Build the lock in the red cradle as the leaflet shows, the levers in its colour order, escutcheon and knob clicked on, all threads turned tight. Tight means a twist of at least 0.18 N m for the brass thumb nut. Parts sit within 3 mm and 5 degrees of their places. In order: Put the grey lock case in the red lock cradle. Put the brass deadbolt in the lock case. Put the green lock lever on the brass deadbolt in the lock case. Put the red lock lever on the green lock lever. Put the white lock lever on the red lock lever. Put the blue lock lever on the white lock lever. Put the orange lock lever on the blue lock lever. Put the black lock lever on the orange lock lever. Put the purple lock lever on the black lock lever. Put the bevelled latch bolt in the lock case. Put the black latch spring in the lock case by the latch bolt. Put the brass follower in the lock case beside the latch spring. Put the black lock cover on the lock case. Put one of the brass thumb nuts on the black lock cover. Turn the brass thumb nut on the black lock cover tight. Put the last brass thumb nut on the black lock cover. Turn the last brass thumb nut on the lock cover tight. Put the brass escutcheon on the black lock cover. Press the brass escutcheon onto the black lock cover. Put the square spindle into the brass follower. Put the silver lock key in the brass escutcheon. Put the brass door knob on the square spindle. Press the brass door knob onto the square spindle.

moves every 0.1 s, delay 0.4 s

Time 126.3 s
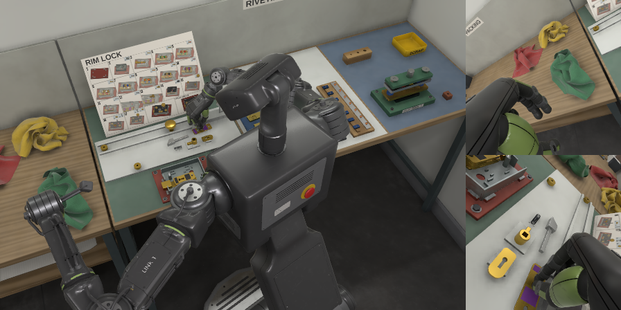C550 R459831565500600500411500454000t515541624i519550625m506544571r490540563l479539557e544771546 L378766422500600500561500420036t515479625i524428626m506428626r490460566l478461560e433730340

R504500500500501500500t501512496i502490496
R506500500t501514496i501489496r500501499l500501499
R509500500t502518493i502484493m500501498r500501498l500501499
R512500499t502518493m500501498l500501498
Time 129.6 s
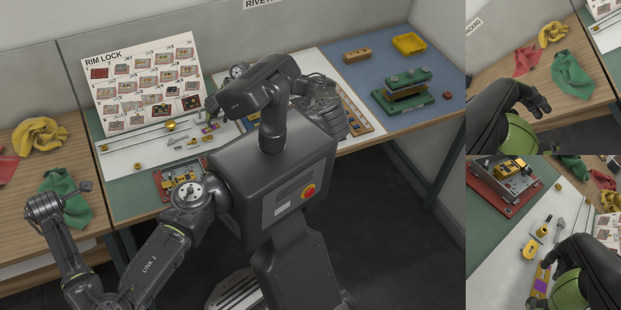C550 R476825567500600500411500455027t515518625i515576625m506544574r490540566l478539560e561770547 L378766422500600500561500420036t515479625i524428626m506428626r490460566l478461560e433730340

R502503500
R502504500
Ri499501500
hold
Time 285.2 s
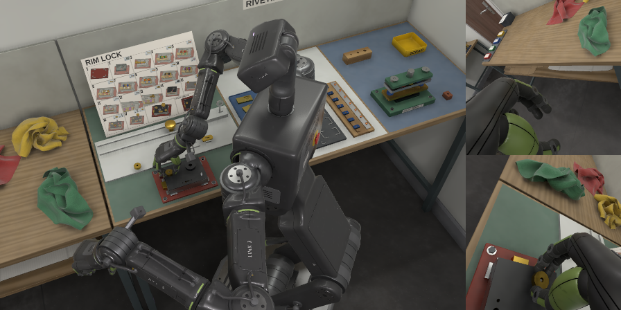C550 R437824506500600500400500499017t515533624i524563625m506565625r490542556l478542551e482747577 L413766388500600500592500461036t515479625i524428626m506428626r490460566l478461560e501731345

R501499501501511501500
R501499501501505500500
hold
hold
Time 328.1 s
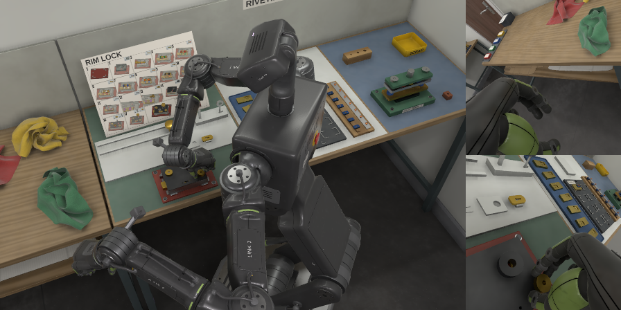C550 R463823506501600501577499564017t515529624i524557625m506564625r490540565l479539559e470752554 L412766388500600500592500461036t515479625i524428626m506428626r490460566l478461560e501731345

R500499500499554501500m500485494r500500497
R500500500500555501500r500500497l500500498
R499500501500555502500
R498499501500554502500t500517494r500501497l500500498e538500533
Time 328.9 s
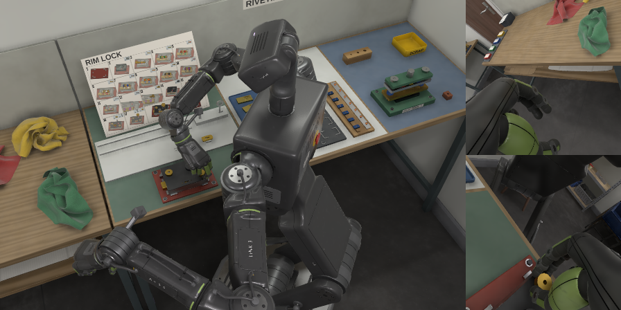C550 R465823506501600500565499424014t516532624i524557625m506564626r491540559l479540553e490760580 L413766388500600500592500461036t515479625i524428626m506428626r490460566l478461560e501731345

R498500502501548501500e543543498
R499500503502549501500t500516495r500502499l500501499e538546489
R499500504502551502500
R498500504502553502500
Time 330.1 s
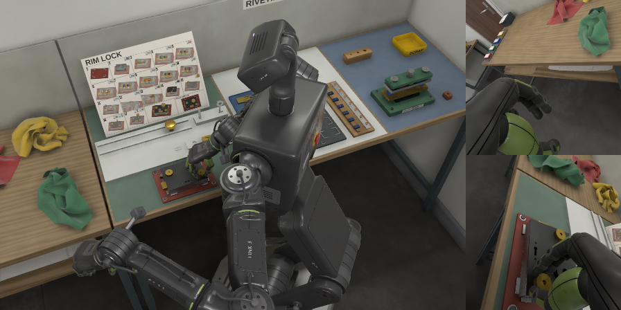C550 R464823504500600499402501519014t517531624i524557625m507563626r490543556l478542551e522801563 L413766387500600500592500461036t515479625i524428626m506428626r490460566l478461560e501731345

Rt497517494i498491497m499487494
Rt498508498i499496499m500494498
Rt500499500i500501500m501500500
Rt500497500i500502500m500502500
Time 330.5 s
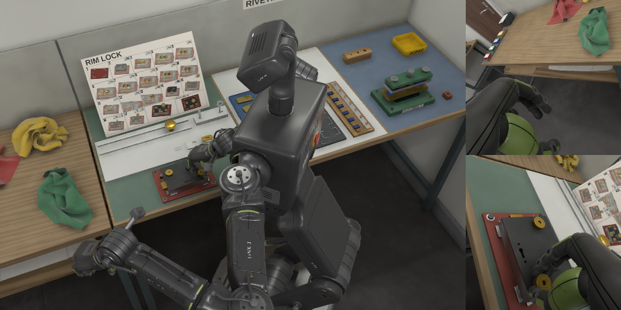C550 R464823505500600499410500544014t518531624i524557625m506563626r490543556l478542551e521804557 L412766387500600500592500461036t515479625i524428626m506428626r490460566l478461560e501731345

Rt500496500i500504500m500504500
R503498502t498492500i499511499m499508499r500498502l500499502
R502497501t498492500i499512499r500499504l500499503
Rt498496500i499511499m500504499r500498507l501498506
Rt498500500i499504500l500499504
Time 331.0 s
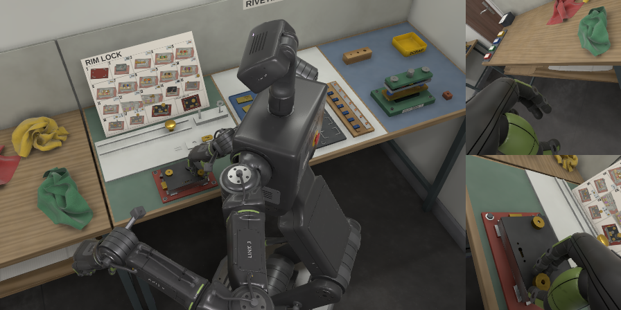C550 R464823505500600500410500545019t518528624i525560626m507565626r490543556l478542551e521804557 L413766388500600500592500461036t515479625i524428626m506428626r490460566l478461560e501731345

Ri499499500m500499500r500499503
Rr500500502l500500502
Rr500500502
R501499501500486500500
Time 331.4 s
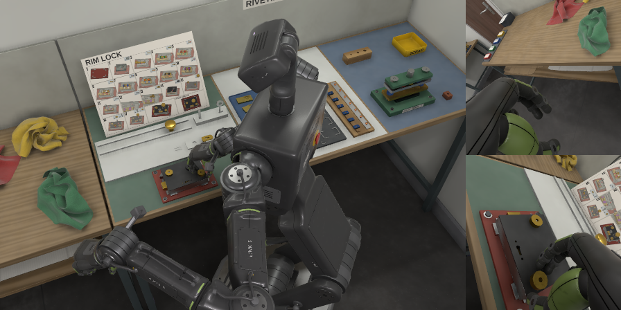C550 R465823505500600500410500544036t516521624i524573625m506572625r490541561l478540555e521804557 L413766388500600500592500461036t515479625i524428626m506428626r490460566l478461560e501731345

R501499501500463500500r500500502l501500502
R502500502500449500500e509466556
R502499503500446499500r500499501
R502499502499445499500r500499501
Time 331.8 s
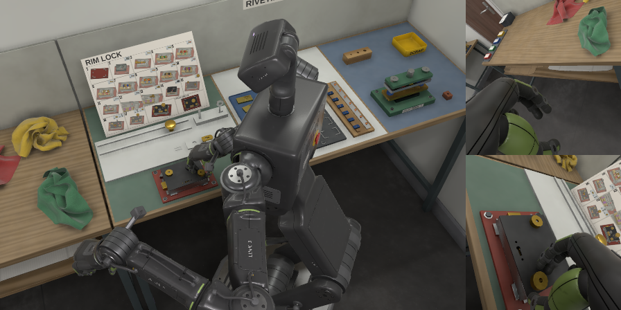C550 R464823505500600501407500537033t515523624i523571625m506571625r490541564l478540558e521803560 L413766387500600500592500461036t515479625i524428626m506428626r490460566l478461560e501731345

R501499501499445499500
R500499502499447500500l500499500
R499498502498450500500
R500498502499453500500e473465511
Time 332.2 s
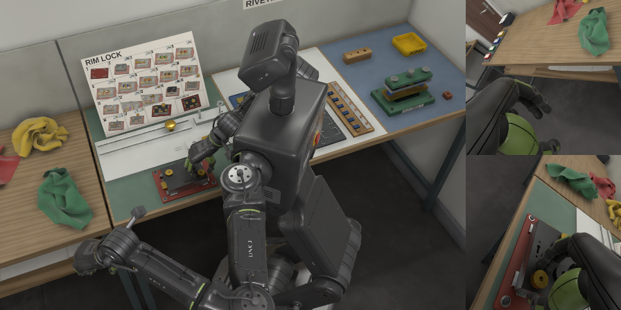C550 R465823506501600501409501459033t515523624i523571625m506571625r490540566l479540559e523786582 L413766388500600500592500461036t515479625i524428626m506428626r490460566l478461560e501731345

R500499502499454500500
R499499502499454499500
R499499502500451499500
R499499501500447500500
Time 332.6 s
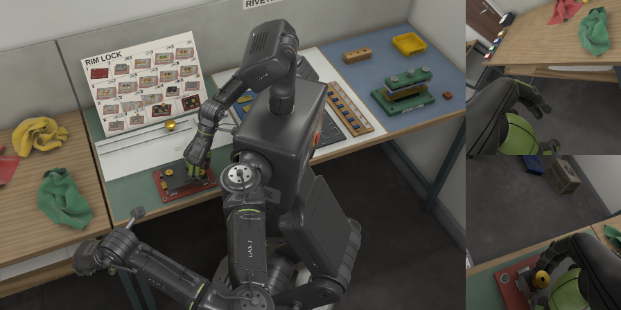C550 R465823506500600501462501408033t515523624i523571625m506571625r490540566l479539559e515770591 L413766387500600500592500461036t515479625i524428626m506428626r490460566l478461560e501731345

R500499500500445499500
R500499500500446499500
R500499500500446500500e460492467
R500499500500445500500e461486466
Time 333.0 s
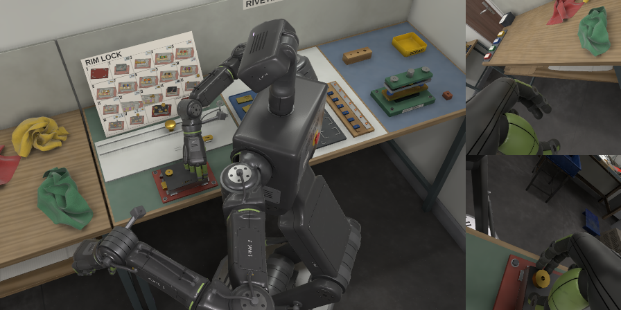C550 R464823507500600501535501406033t515523624i523571625m506571625r490540566l479539559e500766585 L413766388500600500592500461036t515479625i524428626m506428626r490460566l478461560e501731345

R500499501500445500500
R500499500500445500500
R500499499501446500500e473483467
R501500500501446500500e474475469
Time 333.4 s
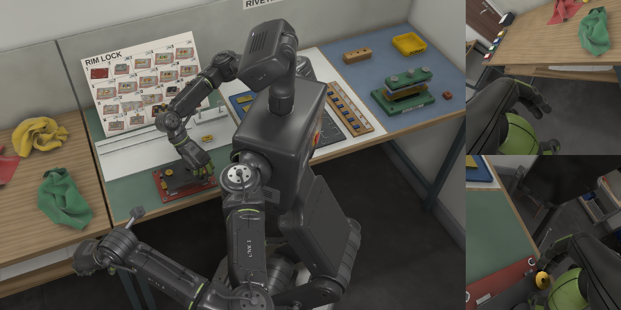C550 R464823506500600500592500462033t515523624i523571625m506571625r490540566l479539559e483762571 L412766388500600500592500461036t515479625i524428626m506428626r490460566l478461560e501731345

R501499500500446500500e478472472
R501499500500446500500t500504500i500497500m500496500e482473473
R502499500500446500500m500495500e490487481
R502499500500449499500t500504500e497502490
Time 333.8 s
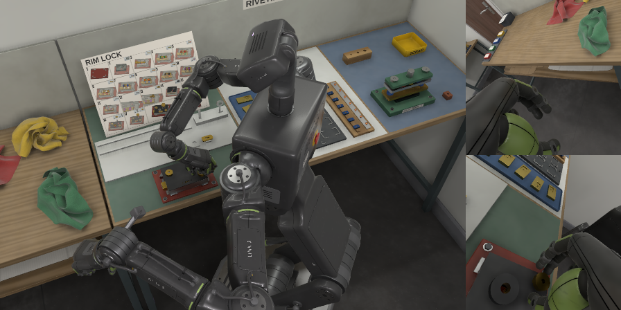C550 R463823506500600500594500533033t515523624i523571625m506571625r490540566l479539559e474758560 L412766388500600500592500461036t515479625i524428626m506428626r490460566l478461560e501731345

R502500500500468499500t500503500i500497500m500495500
R501500500500489500500t500501500m500495500
R501500500t499499500i500497501m500495500
R501500500500502500500i500497501m500495500
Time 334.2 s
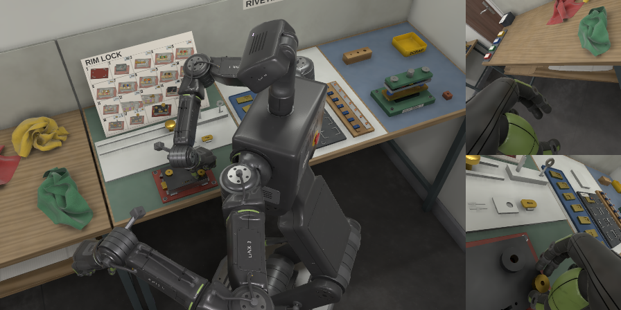C550 R464823506500600500531500595026t515526624i523568625m506566625r490540566l479539559e467749550 L412766387500600500592500461036t515479625i524428626m506428626r490460566l478461560e501731345

R501500501500521500500i500496500m500501500e500501500
R501499501500542501500i500494500m500501500e502503504
R500499501500552501500i500494500
R501500501499554500500i500495500e510511518
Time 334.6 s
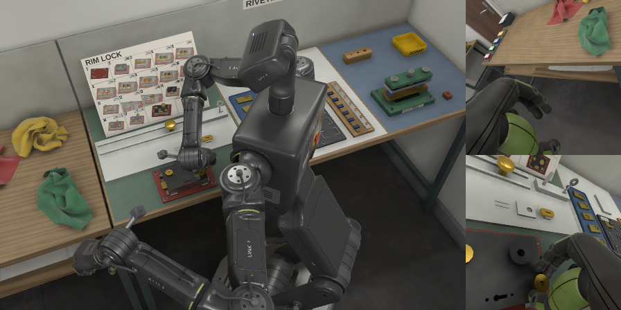C550 R464823506500600500521500598024t515526624i523566625m506563626r490540566l479539559e467749549 L413766388500600500592500461036t515479625i524428626m506428626r490460566l478461560e501731345

R502500501499554500500i500494500
R501499501500554501500t501507499i500497499m500495498r500500499
R502499500500554501500t501515496i499494497m499491496r500500497l500501498e519509530
R502499500499554501500t502522494i498492496m499487495l501500497
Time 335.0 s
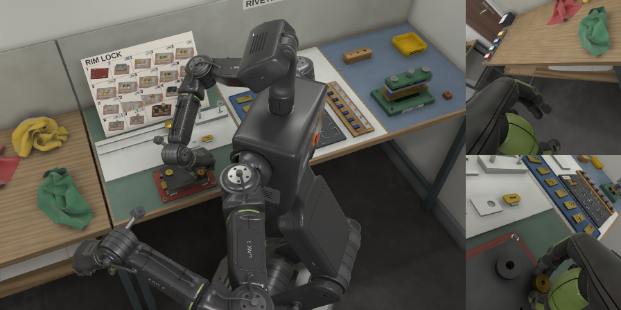C550 R464823506500600500581500559022t515525624i524559626m506565626r490540566l479539559e469752554 L412766388500600500592500461036t515479625i524428626m506428626r490460566l478461560e501731345

R501499500499554501500m499487495r500500497l501501497
R501499500500554501500i498491497m500486495r500500497l501501497
R500499500500554501500i498491497m500485494r500500497
R500499500499554501500t500515495m499484494r500500497l500500498
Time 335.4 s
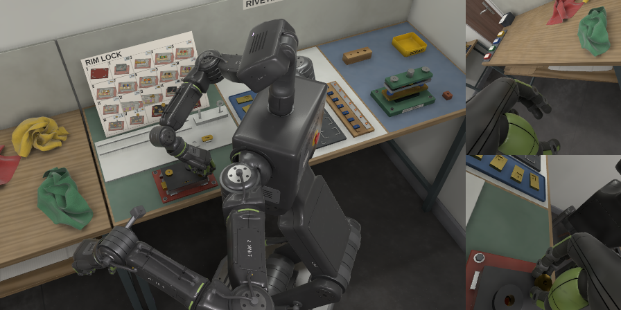C550 R464823507500600501598500480013t516532623i524556625m506565626r490540564l479539558e478756568 L413766388500600500592500461036t515479625i524428626m506428626r490460566l478461560e501731345

R499499501500555502500r500500497l500500498
R498499501500554502500
R498499501500551502500t500516494i498491496m500483493r500501498l500501498
R498499501500549502500e537515512
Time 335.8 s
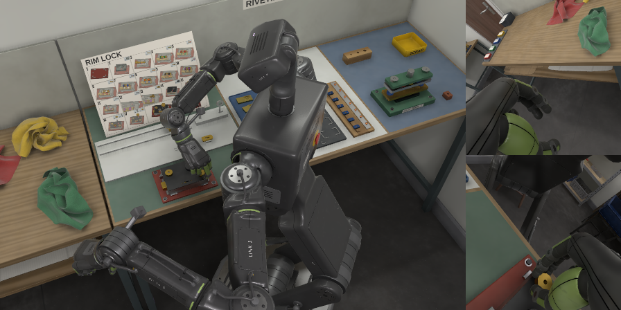C550 R465823506501600501561500420012t516533623i524555625m507566626r490540561l479540555e489759579 L413766388500600500592500461036t515479625i524428626m506428626r490460566l478461560e501731345

R498499502500548502500e543538500
R498500503501549502500i498491497r499501498l500501499e542550489
R498500503502551501500
R498499504502553501500e520543475
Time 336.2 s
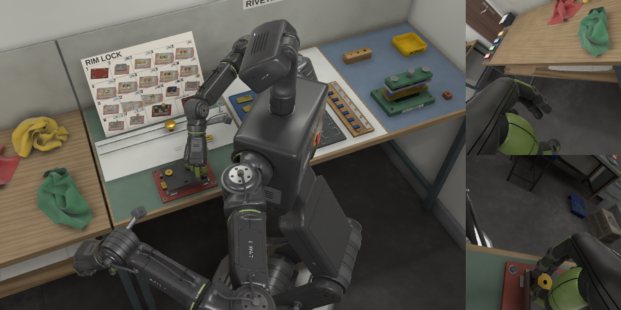C550 R466823505502600500477500403012t516533623i524555624m506565626r491541558l479541552e509763592 L413766387500600500592500461036t515479625i524428626m506428626r490460566l478461560e501731345

R498500504502555502500t499516495r500502499e512544466
R498500505502556502500e503545456
R499499506502555501500e495543448
R499499506502556500500e490539441
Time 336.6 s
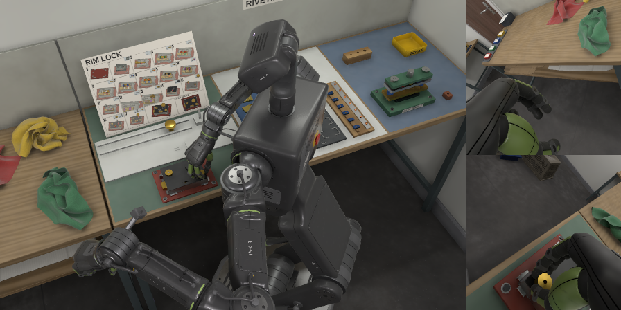C550 R465823505502600499422501437012t516533623i524555625m507566626r490541556l478542551e521778588 L413766387500600500592500461036t515479625i524428626m506428626r490460566l478461560e501731345

R500499506502546500500e489527449
R502499506502524500500
hold
hold
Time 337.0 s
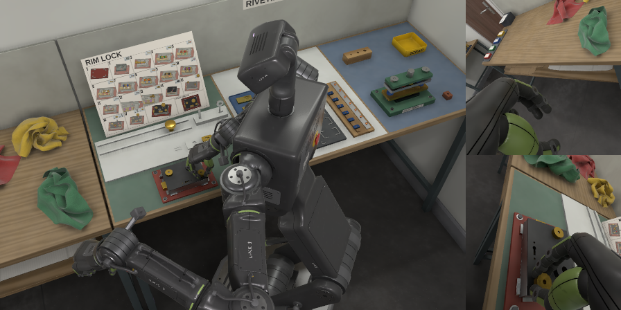C550 R464823504500600499401500514012t517533624i524555625m507565626r490543556l478542551e524797570 L413766387500600500592500461036t515479625i524428626m506428626r490460566l478461560e501731345

hold
Rt498510497i498495498m499492497
R504499505502501500500t500501500i500499500m500499500
R503498505t500498500i500502500m500502500
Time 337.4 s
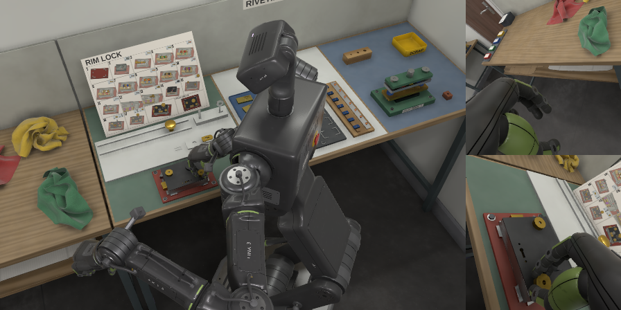C550 R464823504500600499410500544012t518532624i524555625m507564626r490543556l478542551e522804557 L412766387500600500592500461036t515479625i524428626m506428626r490460566l478461560e501731345

R503497505501496499500t499496500i500503500m500504500
R503498504501477499500t498491500i500511499m500508499r500499502l500499501
R502498503501456500500t496489500i500514499m500508499r500498504l501498503
R502498503501447500500t497493500i499513498m500503499r500499503l501497504e507463557
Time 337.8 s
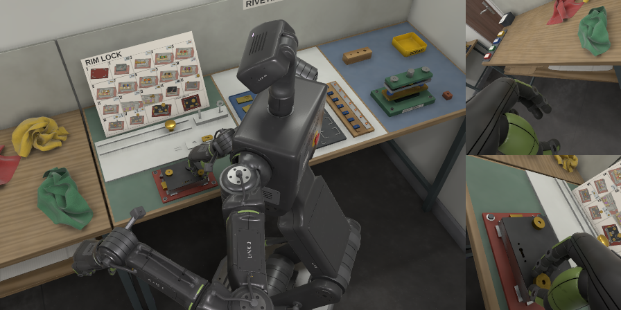C550 R464823505500600500410500545015t519531624i525557626m507566627r490543556l478542551e522804556 L413766387500600500592500461036t515479625i524428626m506428626r490460566l478461560e501731345

R502498502500445500500t498499500i498507499r500499506l501499505
R501498501500444500500i498500500r500499505
R501499500500444500500m500499500r500500504l500500503
R501498501499447500500i500497501r500500502
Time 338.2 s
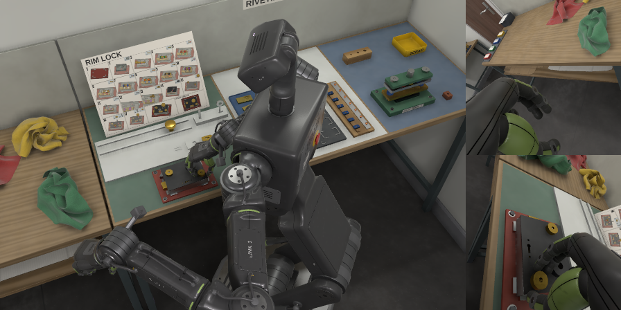C550 R465823506501600501400501493036t516521624i525571625m507573626r490541559l479540554e524795574 L413766388500600500592500461036t515479625i524428626m506428626r490460566l478461560e501731345

R500498502499450500500m500499500r500500502l500500502
R499498502499452501500t499500500e470469508
R499498501499452501500
R500499502500450500500r500500501
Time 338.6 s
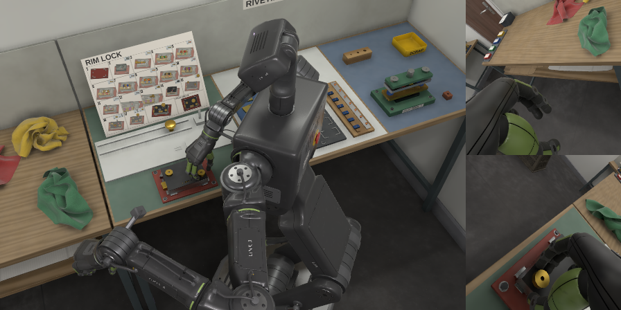C550 R465823506501600501437502422034t516523624i523572625m507572625r490541564l479539558e520777589 L413766387500600500592500461036t515479625i524428626m506428626r490460566l478461560e501731345

R500499501500447500500
R500499500500446499500
R500499500500445499500
R500499500500445500500
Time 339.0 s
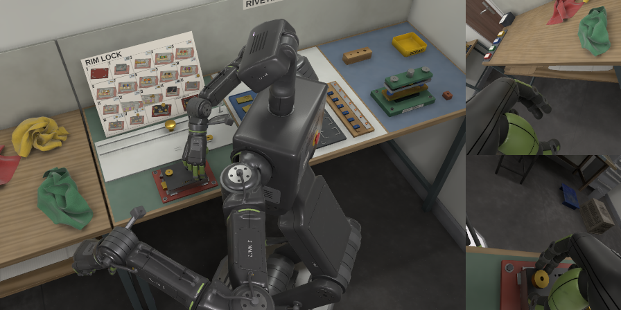C550 R464823507500600501504501400033t515523624i524571625m507571625r490540566l479539559e507767589 L413766388500600500592500461036t515479625i524428626m506428626r490460566l478461560e501731345

R501499500500445500500e460488467
R501499500501445500500
R500499501501445500500e467487465
R500499500500446500500e471485467
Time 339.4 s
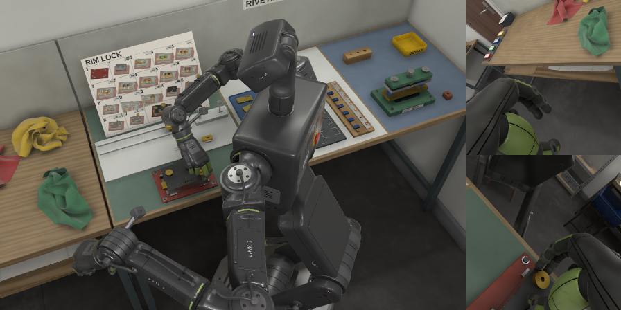C550 R464823507500600500569500428033t515523624i524570625m507571625r490540566l479539559e494766580 L412766388500600500592500461036t515479625i524428626m506428626r490460566l478461560e501731345

R500499499500446500500e473477468
R501499499501446500500e475470469
R501499500501446500500e480473472
R502499500500446499500t500504500i500495500m500495500
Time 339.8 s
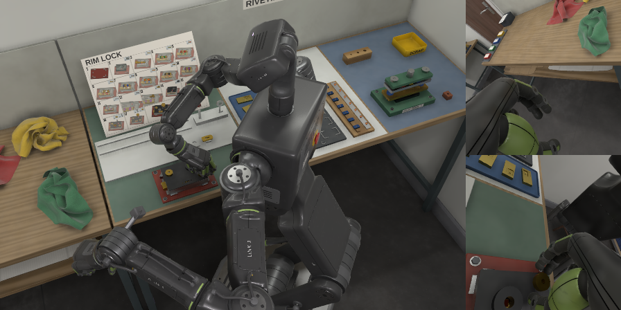C550 R464823506500600500599500513033t515523624i524570625m507571625r490540566l479539559e476760562 L412766388500600500592500461036t515479625i524428626m506428626r490460566l478461560e501731345

R502499500500446499500e494496487
R502500500500457500500t500504500i500495500m500495500
R502501500500479500500t500504500i500495500m500495500
R501500500500495500500t500501500i500495500m500495500
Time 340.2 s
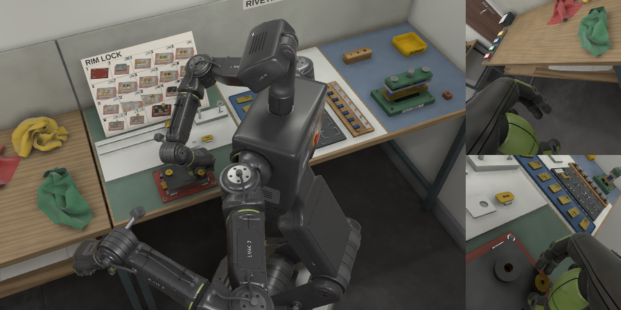C550 R464822506500600500558500582032t515523624i524570625m507570625r490540566l479539559e467749551 L412766387500600500592500461036t515479625i524428626m506428626r490460566l478461560e501731345

R501500500t500499500i500495500m500495500
R501500501500510500500i500495500m500499500
R500500501500532500500i500495500
R500500501500548501500i500494500
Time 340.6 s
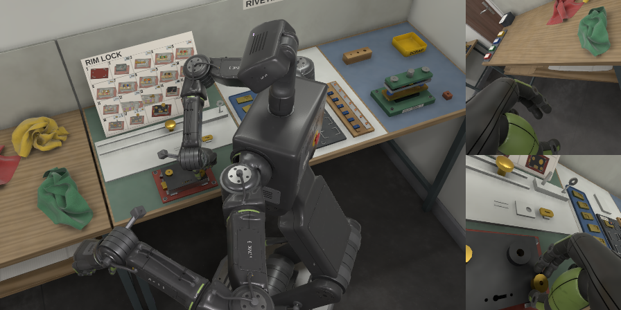C550 R464823506500600500521500598022t515527624i524564625m507564626r490540566l479539559e467748549 L413766388500600500592500461036t515479625i524428626m506428626r490460566l478461560e501731345

R501500501499554501500t501508499i499497499m499494498r500500499
R502500500499554500500t501516496i498494497m499490496r500500497l500500498
R502500501499554500500t502522493i498492495m499487494l501500497
R501499500500554501500t501519494r500500497e518509527
